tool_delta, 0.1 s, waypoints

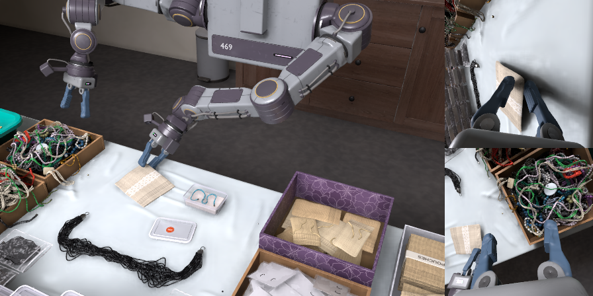R -390 549 993, -23 93 -30, -78 0 62, 72. L -209 688 938, -60 67 -43, 55 74 39, 14. Base. Camera 714, -1 56 83, 100 1 0

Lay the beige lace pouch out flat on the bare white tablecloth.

R500501500 L500511477 B501500500
